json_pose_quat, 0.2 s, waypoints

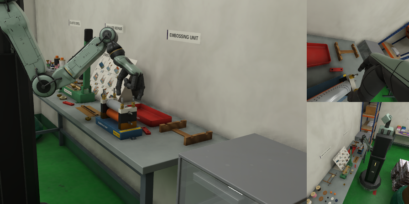R 336 427 186, 1 -16 -99, 82 57 -8, 52, tips 20 8 149, 19 105 150, 8 52 90, -13 48 80. Base. Camera 1542 -279 534, -79 55 -26, 56 83 3
{"arm": {"position": [0.336, 0.427, 0.186], "rotation": [0.042, 0.457, 0.886, -0.067], "gripper": 0.052, "thumb": [0.020, 0.008, 0.149], "index": [0.019, 0.105, 0.150], "middle": [0.008, 0.052, 0.090], "ring": [-0.013, 0.048, 0.080]}, "base": [0.000, 0.000, 0.000]}

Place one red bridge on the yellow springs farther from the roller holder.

{"arm": {"position": [0.333, 0.444, 0.182], "rotation": [0.047, 0.388, 0.916, -0.095], "gripper": 0.047, "thumb": [0.020, 0.012, 0.149], "index": [0.019, 0.102, 0.150], "middle": [0.008, 0.052, 0.091]}}
